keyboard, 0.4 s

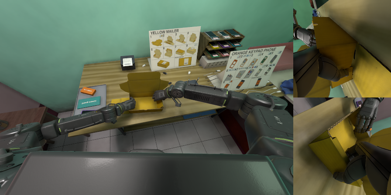R 86 579 357, 6 92 38, -99 9 -8, 24, tips 12 21 105, 18 58 105, 3 56 104, -11 51 101, -23 53 92. L -108 582 336, -9 60 79, -100 -6 -6, 0, tips 12 -32 104, 18 -42 105, 4 -42 105, -11 -40 102, -23 -40 91. Base. Head 1 57. Camera 608, 0 84 54, 100 0 0

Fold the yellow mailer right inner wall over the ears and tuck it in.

R> d1 f4 s7 k11 j3 z4 thumb 0 -1 0 index 0 1 0 middle 0 2 0 ring 0 3 0 little 0 1 0
